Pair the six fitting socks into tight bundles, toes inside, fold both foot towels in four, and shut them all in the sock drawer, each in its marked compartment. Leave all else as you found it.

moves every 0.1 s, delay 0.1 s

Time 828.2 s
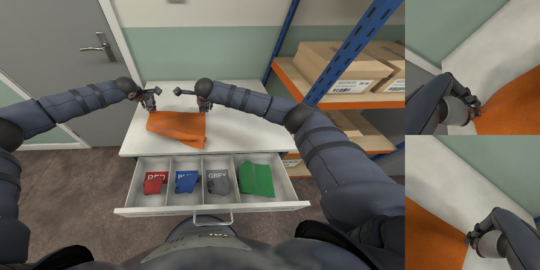C552 R500615379500600502504498600000t513555620i522547625m502547624r488547621l472549609e574571320 L438615381500600502501502400000t514462625i522447626m502450625r487453622l472451609e390556292 E495552

R500489500500499500500t501496502i500499498m501501500 L500489499
R500490500t500493503i501499500 L500491500
R500494500t499490502i501500500m500500501 L500494500
Rt499491502m500500501
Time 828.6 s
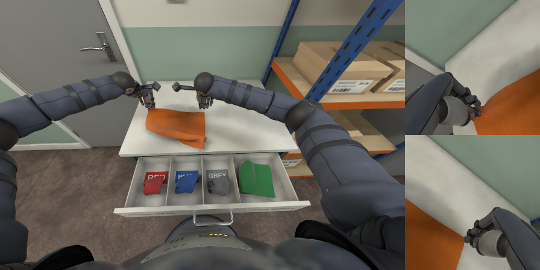C552 R500610379500600503503497600000t514555620i523550625m503550625r488551621l472553609e574569321 L438611381500600503501503400000t514462625i522447626m502450625r487453622l472451609e389554291 E495552

Rt498491502i500500501
Rm500501500 L500500500
Ri501501501
Rt497492502i501502501
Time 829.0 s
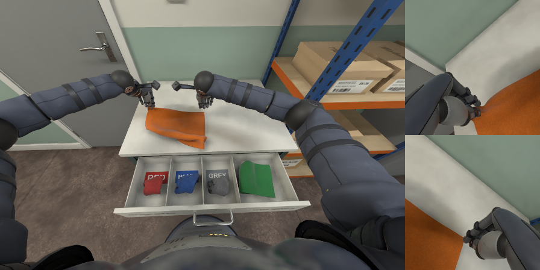C552 R500610379500600503503497600000t514553620i524549625m503548625r488551621l472553609e574569321 L438611381500600503501503400000t514461625i522447626m502450625r487453622l472451609e389554291 E495552

Rt497491502m499502501
Rt496491502i501502500
Rt496492501
hold
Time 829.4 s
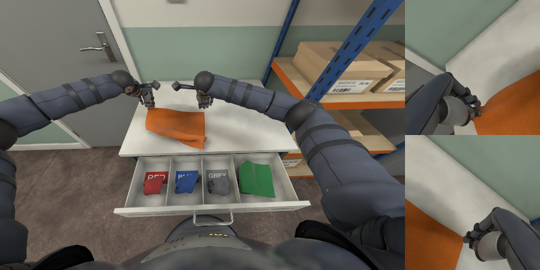C552 R500610379500600503503497600000t514551619i524548625m503547624r488551621l472553609e574569321 L438611381500600503501503400000t514461625i522447626m502450625r487453622l472451609e389554291 E495552

Ri502503501
Ri502504501
Rt496493502
Rt495493502i502504502
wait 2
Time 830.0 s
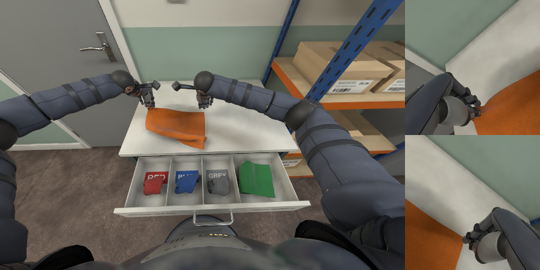C552 R500610379500600502503497600000t514550618i525548625m503547624r488551621l472553609e574569321 L438611381500600503501503400000t514461625i522447626m502450625r487453622l472451609e389554291 E495552

Rt495493502
hold
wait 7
Ri499499500
hold
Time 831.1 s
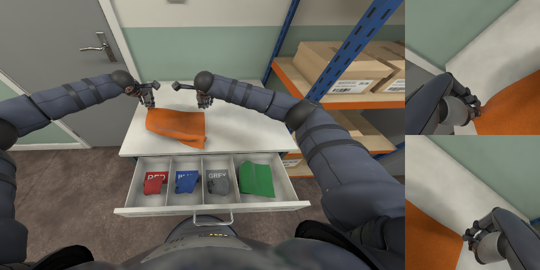C552 R500610379500600503503497600000t514549618i527552626m503547624r488551621l472553609e574569321 L438611381500600503501503400000t514461625i522447626m502450625r487453622l472451609e389554291 E495552

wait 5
Ri499499500
hold
R499502501t495489502i500503500m499507502r499505501l500504500
R498504502t495480503i500512502m498516503r499510501l498511501
R497506502500499500500t495474503i501517502m499520502r499516501l500516500e497498501
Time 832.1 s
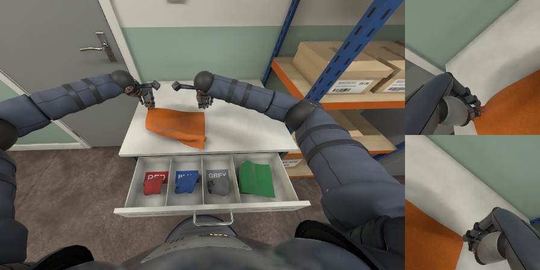C552 R500611380500600502503498600000t512544619i525551626m502551625r487554622l472555609e573570321 L438611381500600503501503400000t514461625i522447626m502450625r487453622l472451609e389554291 E495552

R496507502t499482501i500517501m500512500r501509499l500511500
R497507502500499500500t501491501i499508499m501508499r501509499l501508499
R497508501500499500500t503498501i499508498m502504499
R498508502500499500500i498504499
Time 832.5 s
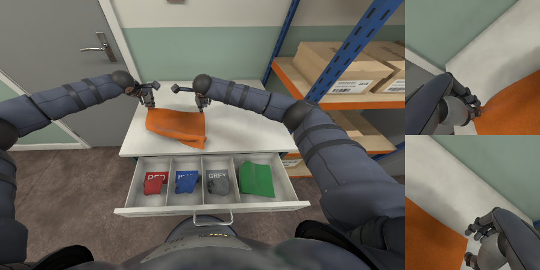C552 R499614381500600502501498600030t510522622i524566627m502568626r488568621l472570609e572570321 L438611381500600503501503400000t514461625i522447626m502450625r487453622l472451609e389554291 E495552

R498508502t502501501i498502499
R499508501500499500500t502501501
R499509500
R500509499t501501501
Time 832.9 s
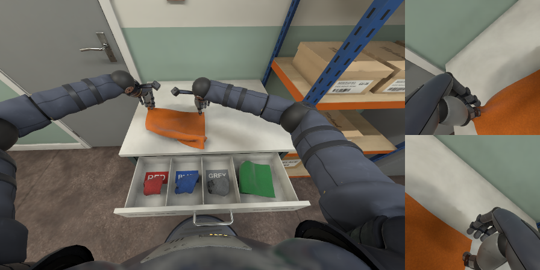C552 R498618381500600502500498600032t513523623i522569626m504570625r488570621l472572609e571572320 L438611381500600503501503400000t514461625i522447626m502450625r487453622l472451609e389554291 E495552

R500508499t501501501i499500500
R500508500
R500508500
R500507500t501501500
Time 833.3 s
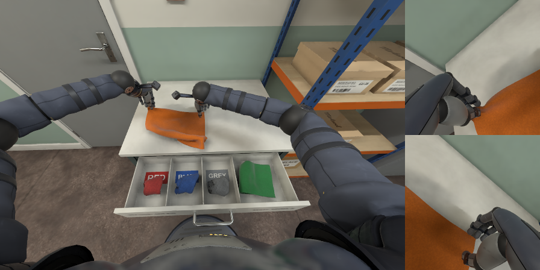C552 R498622381501600502500498600031t514524624i521569626m504570625r488570621l472572609e571574320 L438611381500600503501503400000t514461625i522447626m502450625r487453622l472451609e389554291 E495552

R500506500
hold
hold
hold
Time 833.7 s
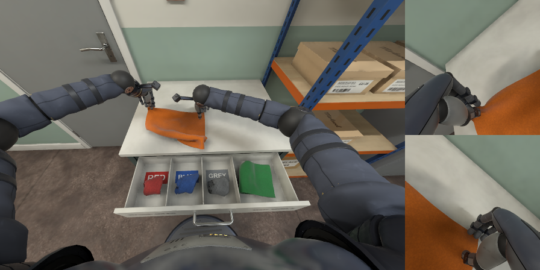C552 R498624381501600502500498600030t515524624i521569626m504570625r488570621l472572609e571575320 L438611381500600503501503400000t514461625i522447626m502450625r487453622l472451609e389554291 E495552

hold
R500501500
R500503500
R500504500
R500504500
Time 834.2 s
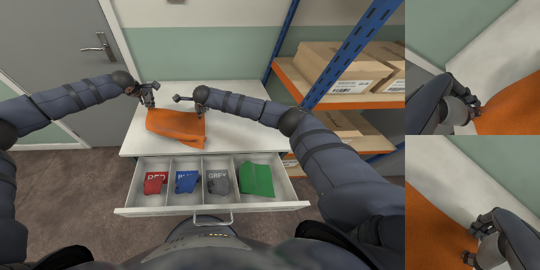C552 R498624381500600502500498600030t515524624i521569626m504570625r488570621l472572609e571575320 L438611381500600503501503400000t514461625i522447626m502450625r487453622l472451609e389554291 E495552

R500505500i500500499m500499500
hold
hold
Rt501500500
Rm501500500
Rt502500501
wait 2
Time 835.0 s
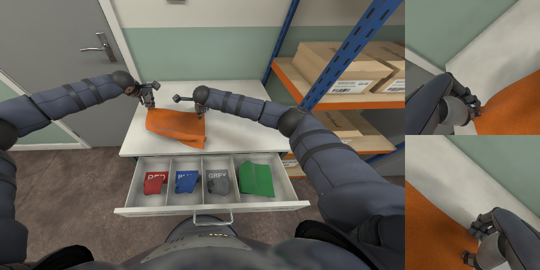C552 R498625382500600502500498600030t514524625i521569625m505569625r488570621l472572609e571575320 L438611382500600503501503400000t514461625i522447626m502450625r487453622l472451609e389554292 E495552

Rt502503500i500499500m500498500r500498500l501497500
Rt501506500i500497501m499495500r500495500l501494500
hold
Rt500506500i500495500m500495500r500495500l500495500
R501505500t500506500i500493500m500495500r500495500l500496500
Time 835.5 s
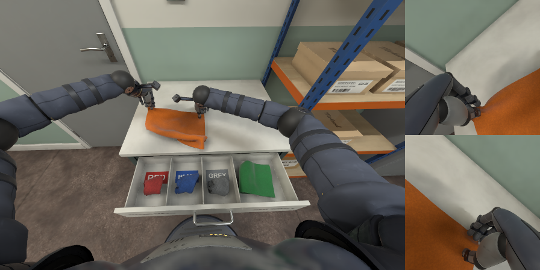C552 R497624382500600502500498600021t515529625i521566626m504564625r488565621l473565609e571575320 L438611382500600503501503400000t514461625i522447626m502450625r487453622l472451609e389554292 E495552

Rt500506500i500494500m500495500r500495500l500496500
R501505500500500500500t501506500i500494500m500495500r500495500l500496500
Rt501506499i500493499m500495500r500495500l500496500
R501504500t501506499i500493499m500495500r500495500l500496500
